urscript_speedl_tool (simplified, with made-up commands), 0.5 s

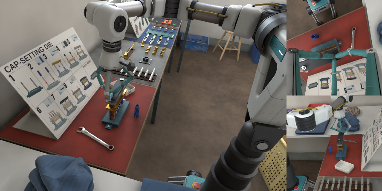R -74 475 597, 0 100 0, -91 0 -41, 7, tips 0 -8 165, 10 5 166, -9 5 166. Base. Camera 597, 6 60 80, 100 -9 0

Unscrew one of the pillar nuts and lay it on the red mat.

speedl(in_tool([0.000, 0.000, -0.002, 0.00, 0.00, 0.12]), a=5)
rq_move(245)
set_thumb([0.000, -0.009, 0.004])
set_index([0.012, 0.006, 0.006])
set_middle([-0.011, 0.005, 0.006])
set_base([0.000, 0.000, 0.000])
